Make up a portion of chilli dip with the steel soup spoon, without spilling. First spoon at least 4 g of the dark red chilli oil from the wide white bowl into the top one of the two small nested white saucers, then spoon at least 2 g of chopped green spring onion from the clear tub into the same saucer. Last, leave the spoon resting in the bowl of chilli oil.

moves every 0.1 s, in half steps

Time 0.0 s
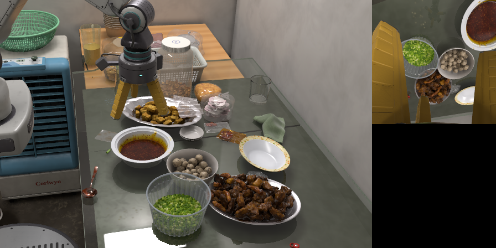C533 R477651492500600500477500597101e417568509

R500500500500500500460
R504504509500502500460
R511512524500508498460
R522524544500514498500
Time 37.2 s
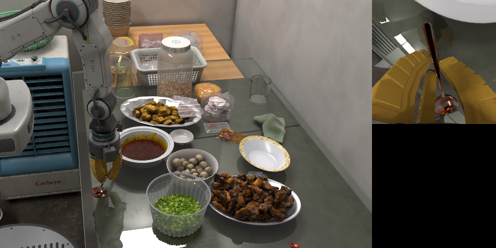C533 R452718507500600500599500488012e440592509

hold
R500480500
R503458503
R513444512499506496500
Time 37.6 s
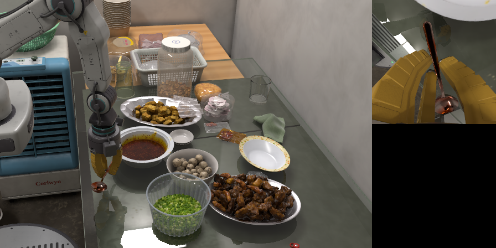C533 R453712508500600500599500488012e438588510

R524442524498512492500
R539448539499522486500
R552456552502528481500
R562464560504534481500
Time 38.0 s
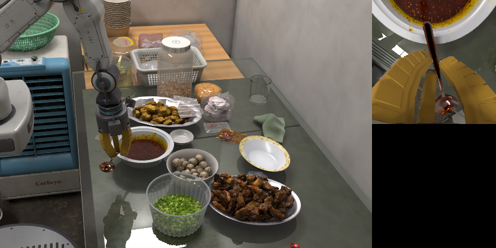C533 R462701517512599499595489470012e431579517

R565470566508536478500
R567480572511538477500
R567488575515538476500
R566492580518538478500
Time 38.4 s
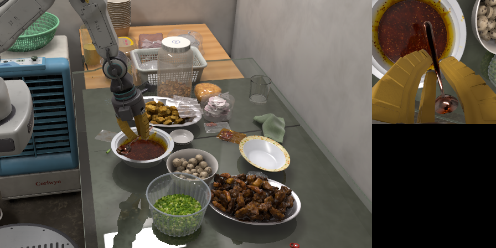C533 R477697532529596503579478443012e431578526

R562494581522536479500
R557502576522534481500
R549510567523532483500
R538512553519526486500
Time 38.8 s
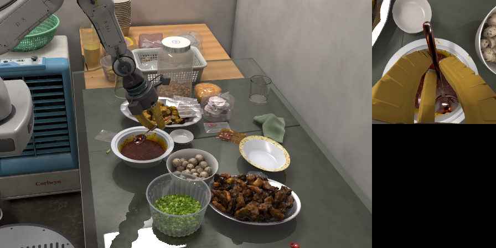C533 R488698546541591508562479424012e434583535

R526512537514518491500
R514506519507510496500
R504500507503502497500
R498500500
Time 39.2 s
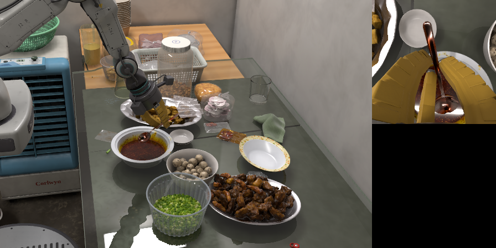C533 R492699552546588511554482418012e435586538

hold
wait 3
R499500496
hold
hold
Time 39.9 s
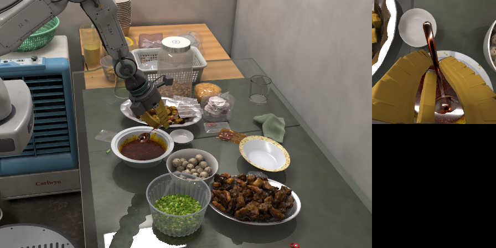C533 R492699551546588511554482418012e435586538

hold
R497516497502502491500
R494534493504502483500
R490542492504502483500
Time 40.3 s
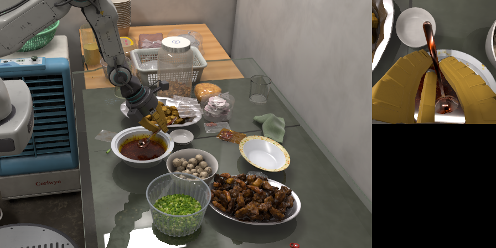C533 R491703551552585512552480417012e437589538

R488538490503502487500
R485530487
R484522485500502500500
R484516485499502506500
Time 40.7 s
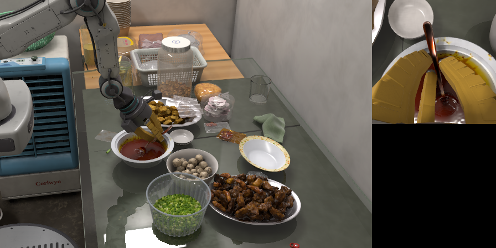C533 R488710548556582513550479416012e441595538

R484512485496502511500
R484510485497502515500
R487508486498502517500
R487508486499508523500
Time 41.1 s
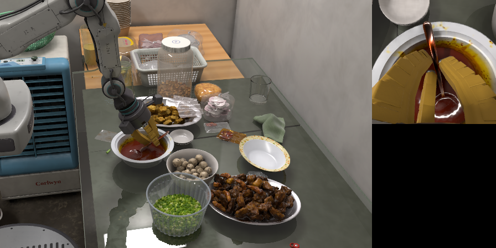C533 R484713546546588510550483415012e441595537

R486504485498512529500
R481494496489488533500
R473486510479458535500
R467484519477434527500
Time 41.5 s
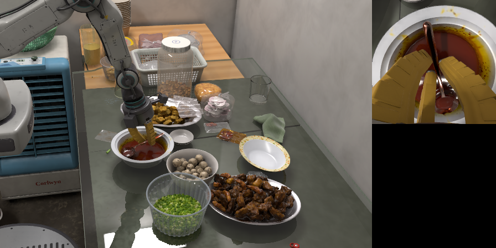C533 R480711546523597505568488427012e440592537

R464482524481424516500
R470482531484422512500
R479480535488426511500
R488482531491442508500
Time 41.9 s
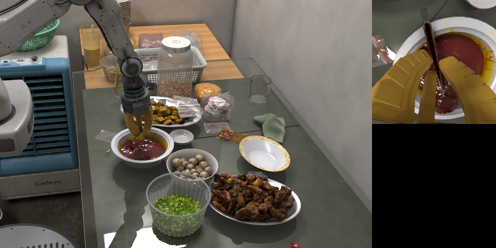C533 R474707553512599503597490476012e437589541

R494486522495460505500
R498492511498478502500
hold
hold
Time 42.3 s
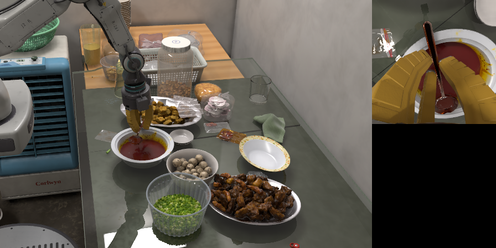C533 R473706555510599503599491490012e435588543

hold
R500500498500500500500
hold
hold
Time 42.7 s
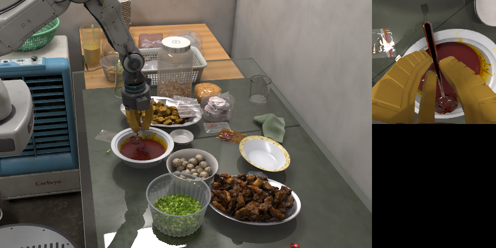C533 R473706555510599503599491490012e435588543

hold
hold
hold
hold
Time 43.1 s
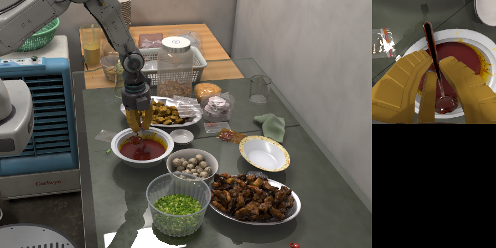C533 R473706555510599503599491490012e435588543

hold
hold
hold
hold
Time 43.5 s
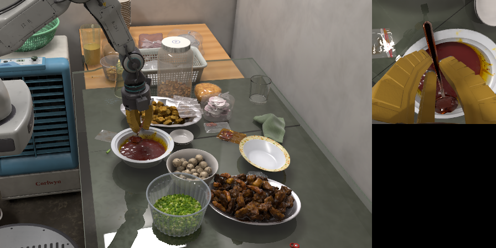C533 R473706555510599503599491490012e435588543

hold
hold
hold
hold
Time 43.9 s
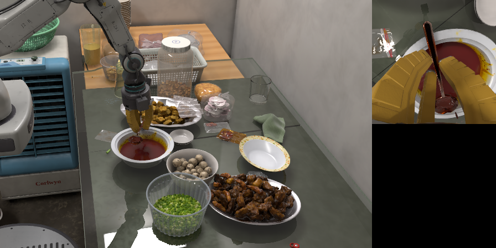C533 R473706555510599503599491490012e435588543

hold
R508498510500492500500
R518496525498484502500
R532494542497474505500
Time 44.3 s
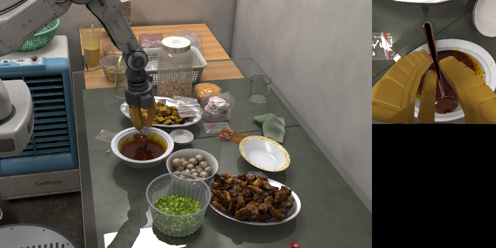C533 R476705559508600503600492499012e436589544

R544496554497466505500
R554498562497464503500
R561500565498466500500
R563506562500468498500
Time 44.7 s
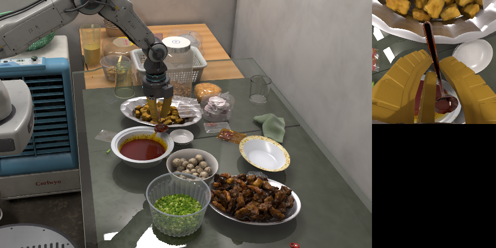C533 R488705573506600502597494525012e439598551

R561512556500474498500
R559516547502490498500
R556518539503508495500
R553516527507532492500
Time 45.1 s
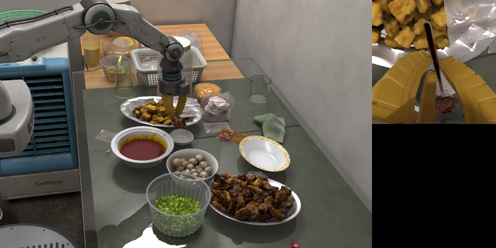C533 R501709583507600503596492527012e444614556

R551512518510550490500
R551508507514558487500
R550504504517558484500
R545502500522552477500
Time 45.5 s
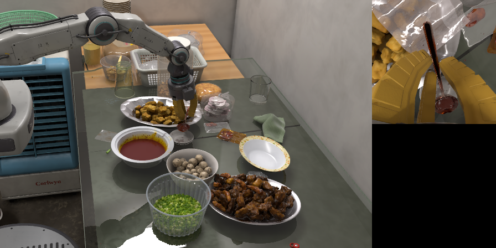C533 R512711585519598509597482484012e446622556

R538498498526542470500
R523494495526526462500
R511490496526514458500
R497490497519496453500
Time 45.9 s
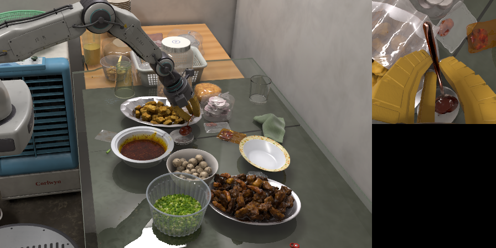C533 R516711585548585521584461462012e444612554

R485492499507480449500
R482490500507480447500
R483486498513490448500
R485484495517496453500
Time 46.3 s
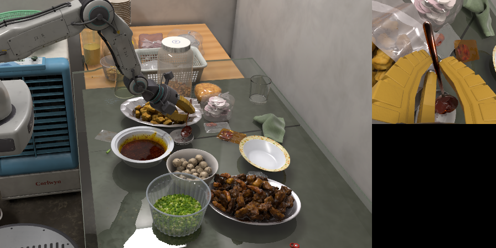C533 R512709585571563531570437468012e443610554

R488482492520502459500
R492482491520504469500
R494486491514504481500
R497490495508502488500
